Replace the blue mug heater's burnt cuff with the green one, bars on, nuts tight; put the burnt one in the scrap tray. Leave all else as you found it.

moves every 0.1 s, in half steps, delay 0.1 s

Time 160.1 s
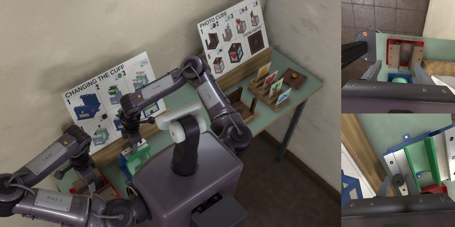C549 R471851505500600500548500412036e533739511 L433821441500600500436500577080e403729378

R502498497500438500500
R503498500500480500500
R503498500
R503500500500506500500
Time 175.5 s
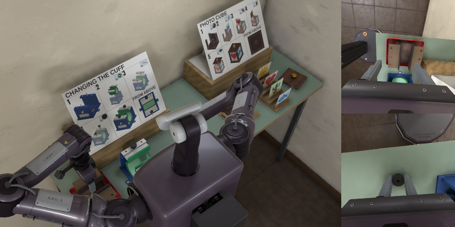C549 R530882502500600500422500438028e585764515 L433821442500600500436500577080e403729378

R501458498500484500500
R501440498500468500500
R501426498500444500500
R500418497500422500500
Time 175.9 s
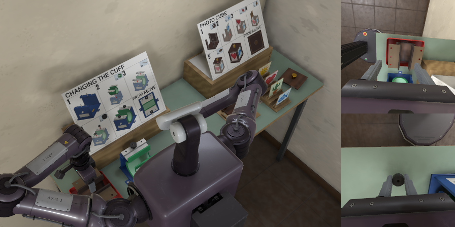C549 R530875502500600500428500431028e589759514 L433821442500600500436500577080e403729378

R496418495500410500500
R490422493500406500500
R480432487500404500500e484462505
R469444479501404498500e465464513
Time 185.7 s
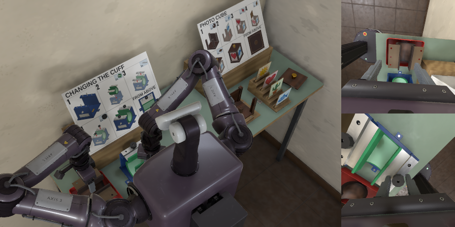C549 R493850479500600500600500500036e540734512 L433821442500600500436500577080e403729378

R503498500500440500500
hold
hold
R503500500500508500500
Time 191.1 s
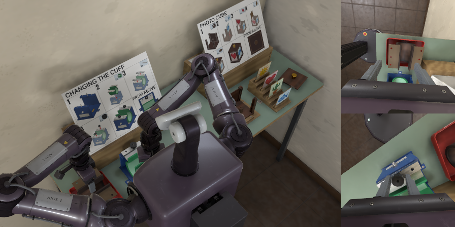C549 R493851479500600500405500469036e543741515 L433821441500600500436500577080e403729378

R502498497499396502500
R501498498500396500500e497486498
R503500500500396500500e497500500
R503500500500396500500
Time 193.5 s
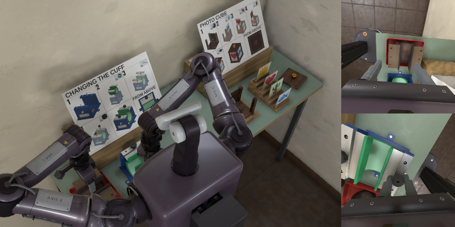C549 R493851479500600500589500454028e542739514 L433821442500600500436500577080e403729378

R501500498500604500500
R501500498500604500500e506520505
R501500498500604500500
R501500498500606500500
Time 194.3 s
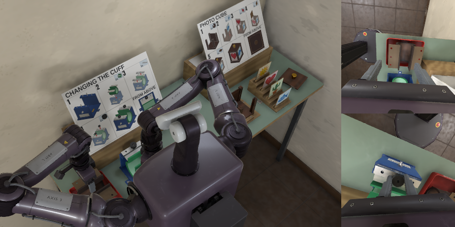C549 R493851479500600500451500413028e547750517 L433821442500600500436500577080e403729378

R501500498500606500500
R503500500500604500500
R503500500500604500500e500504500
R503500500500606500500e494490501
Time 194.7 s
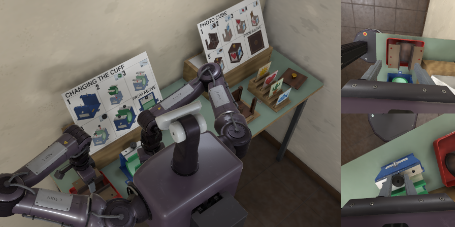C549 R493851479500600500403500475028e549755517 L433821441500600500436500577080e403729378

R503500500500606500500
R503500500500604500500e498508499
R503500500500604500500e496496499
R503500500500604500500
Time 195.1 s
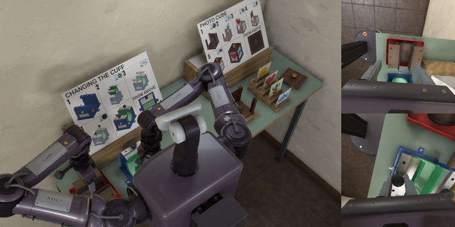C549 R493851479500600500415500553028e549754517 L433821441500600500436500577080e403729378

R503500500500606500500e500506500
R503500500500606500500e493490500
R503500500500604500500
R503500500500604500500
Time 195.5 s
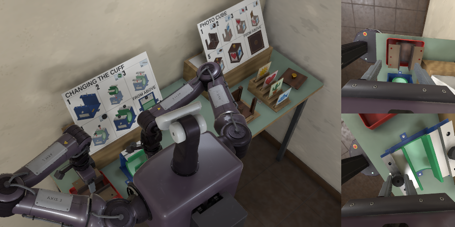C549 R493851479500600500480500598028e548753517 L433821441500600500436500577080e403729378

R503500500500606500500e503518500
R503500500500598500510
R503500500500560500508
R503500500500520500500
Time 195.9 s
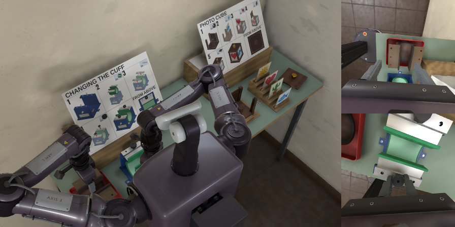C549 R493851479500600500551500586028e549757517 L433821441500600500436500577080e403729378

hold
hold
hold
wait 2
R501498498500454500500
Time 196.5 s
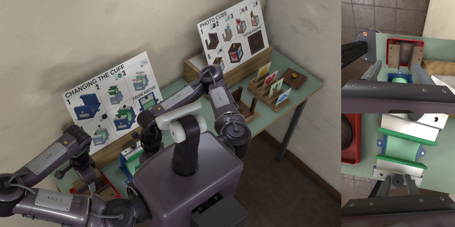C549 R493851479500600500554500584036e550758517 L433821441500600500436500577080e403729378

R501498498500408500500e493482500
R501498498500392500500
R504500498500390500500
R504500498500392500500e491476498
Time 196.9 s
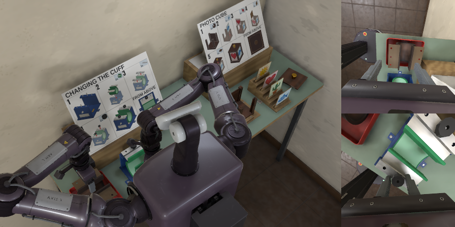C549 R493851479500600500501500600036e549755517 L433821441500600500436500577080e403729378

R501498498500392500500
R501498498500392500500
R503498500500392500500e494480498
R503498500500390500500
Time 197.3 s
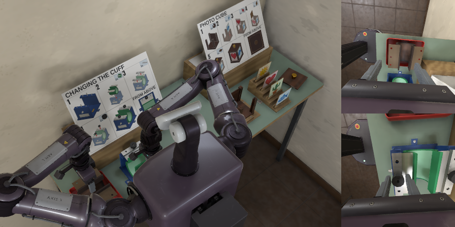C549 R493851479500600500427500568036e547750517 L433821441500600500436500577080e403729378

R503498500500390500500e491474496
R501498498500392500500
R501498498500392500500
R502500497500392500500e486474495
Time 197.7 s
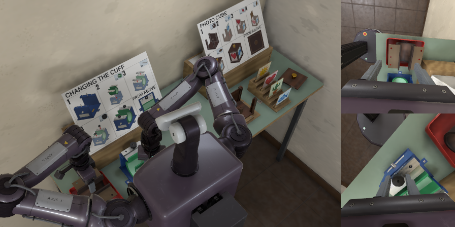C549 R493851479500600500400500491036e545745516 L433821441500600500436500577080e403729378

R501500498499392502500
R503498500500392500500
R503498500500390500500e487474490
R503498500500390500500
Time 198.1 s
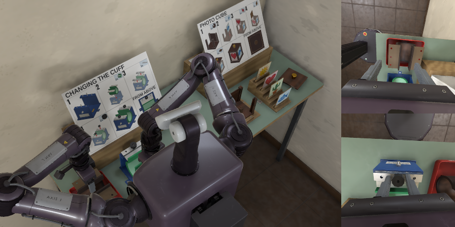C549 R493851479500600500432500427036e542739514 L433821441500600500436500577080e403728378

R503498500500392500500e497494498
R501498498499392502500
R501500498499392502500e498502499
R503500500500392500500e500502500
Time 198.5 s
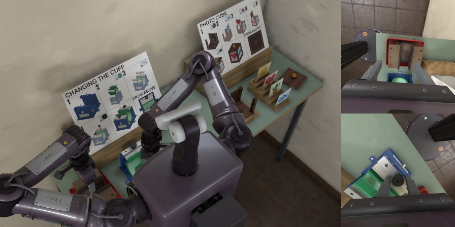C549 R493851479500600500520500402036e541736513 L433821441500600500436500577080e403729378

R503500500500392500500e498498499
R501498498500390500500e502500501
R503498500500398500486
R504498498500438500500
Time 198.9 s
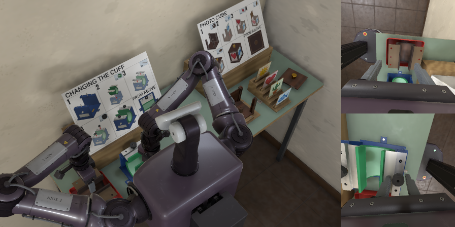C549 R493851479500600500586500449036e540736513 L433821441500600500436500577080e403729378

R503498500
R503500500500498500500
R503500500500508500500
R503500500500546500500
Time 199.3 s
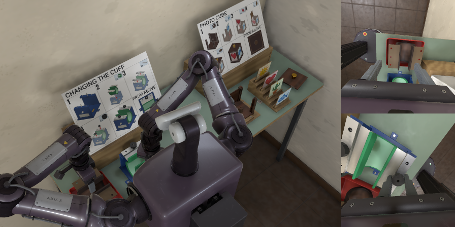C549 R493851479500600500597500474028e540735513 L433821441500600500436500577080e403729378

R503500500500588500492
R503500500500606500500
R504500498500608500500
R504500498500608500500
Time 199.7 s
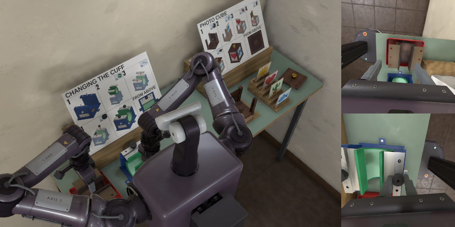C549 R493851479500600500568500427028e542739514 L433821441500600500436500577080e403729378

R504500498500608500500e508522506
R504500498500608500500
R504500498500610500500
R504500498500610500500
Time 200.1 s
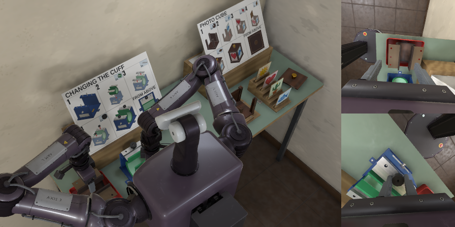C549 R493851479500600500492500400028e545745516 L433821441500600500436500577080e403729378

R504500498500608500500
R504500498500608500500e506522502
R504500498500610500500
R502500497500608500500
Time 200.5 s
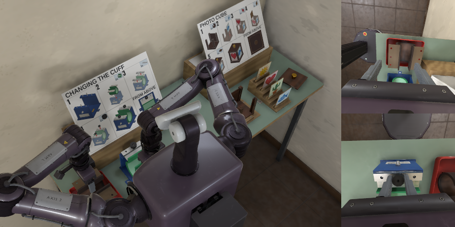C549 R493851479500600500420500439028e547750517 L433821442500600500436500577080e403729378

R502500497500608500500e506518502 Le501500506
R502500497500610500500
R502500497500610500500e499500502
R502500497500608500500e497494500
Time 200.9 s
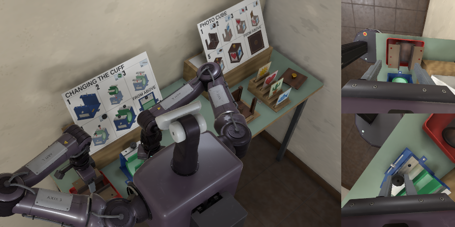C549 R493851479500600500402500519028e549755517 L433821442500600500436500577080e403729378

R502500497500608500500
R502500497500608500500e497498500
R502500497500608500500e494492501
R502500497500610500500
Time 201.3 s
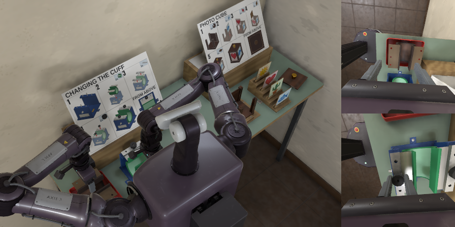C549 R493851479500600500448500585028e549754517 L433821442500600500436500577080e403728378

R502500497500610500500e499500502
R501500498500608500500e494492501
R501500498500602500510
R501500498500564500508
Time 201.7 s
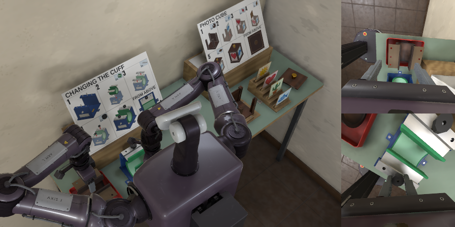C549 R493851479500600500528500596028e549753517 L433821442500600500436500577080e403729378

hold
hold
hold
hold
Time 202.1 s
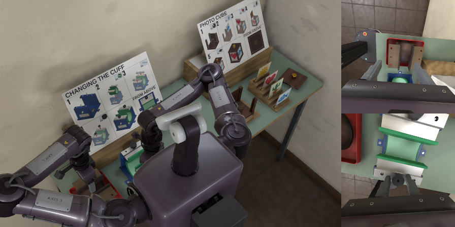C549 R493851479500600500554500584038e549755517 L433821441500600500436500577080e403729378

hold
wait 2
R503500500502454501500
R503500500502408501500e488480499
R501498498500394500500
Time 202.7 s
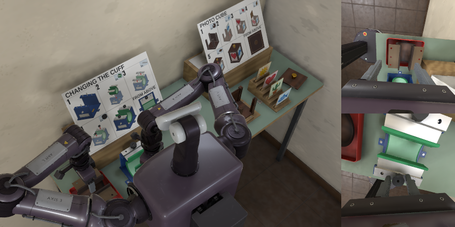C549 R493851479500600500541500591036e549755517 L433821441500600500436500577080e403729378

R501498498500392500500
R503500500500390500500e488476496
R503498500500390500500
R501498498500392500500
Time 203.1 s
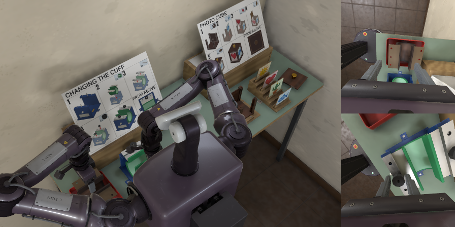C549 R493851479500600500460500592036e547749517 L433821441500600500436500577080e403729378

R501498498500392500500
R503498500502390501500e489476494
R504498498500392500500
R503498500500392500500
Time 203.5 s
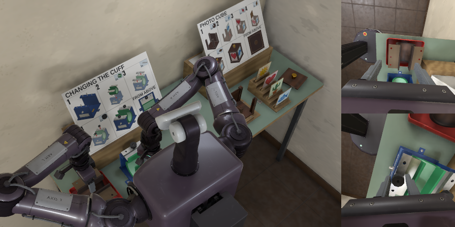C549 R493851479500600500405500532036e545745516 L433821442500600500436500577080e403729378

R503500500500390500500e488474493
R503500500500392500500
R501498498500392500500
R501498498500392500500
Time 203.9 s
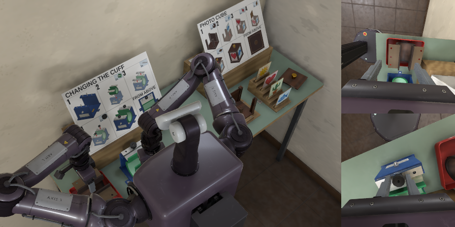C549 R493851479500600500413500451036e542739514 L433821441500600500436500577080e403729378

R503498500499392502500e500492497
R503500500499392502500
R503500500500392500500e497502500
R503498500502392501500
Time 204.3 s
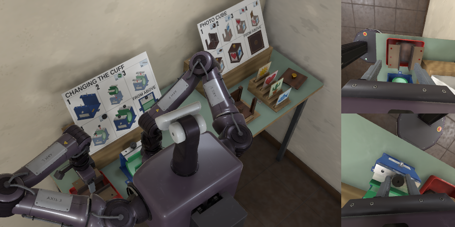C549 R493851479500600500478500402036e541736513 L433821441500600500436500577080e403729378

R503498500500392500500e505508504
R501498498500390500500
R501500498500390500500e502500501
R503498500500390500500e500502500
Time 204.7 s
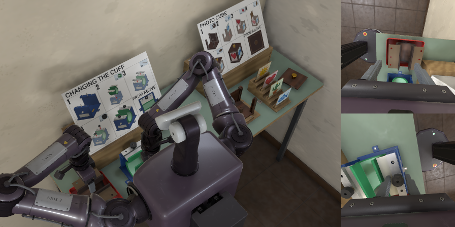C549 R493851479500600500558500418036e541736513 L433821441500600500436500577080e403729378

R504500498500400500479
R501500498500438500500
hold
R502498501500498500500
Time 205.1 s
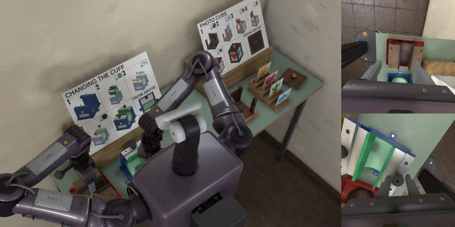C549 R493851479500600500596500474036e540735513 L433821441500600500436500577080e403729378

R504498501500508500500
R504498501500544500500
R504498501500584500500
R504498501500602500500
